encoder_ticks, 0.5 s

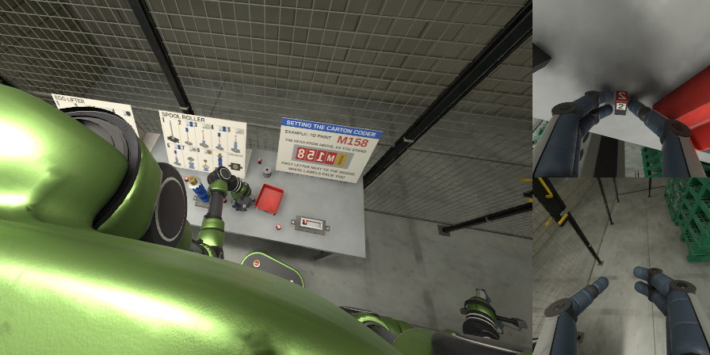R joints 73 -4 91 66 -57 40, 336 -684 154, 40 -71 -58, -90 -42 -11, 35, tips 0 -26 146, 12 25 147, -12 26 147. L joints 28 -12 92 42 -88 100, 329 262 20, -22 -17 -96, 61 -80 0, 19, tips 0 18 145, 12 -19 146, -12 -19 146. Torso joints 816. Base. Head 26 63. Camera 89 27 952, 41 20 -89, 44 -90 0
2879,2000,3086,2798,1395,2507,35,0,-26,146,12,25,147,-12,26,147,2367,1910,3093,2527,1043,3191,19,0,18,145,12,-19,146,-12,-19,146,816,0,0,2048,2342,2764

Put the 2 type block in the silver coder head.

2879,2000,3086,2798,1395,2507,35,0,-26,146,12,25,147,-12,26,147,2367,1909,3094,2527,1043,3191,0,0,10,143,12,-11,145,-12,-11,145,816,0,0,2048,2341,2764
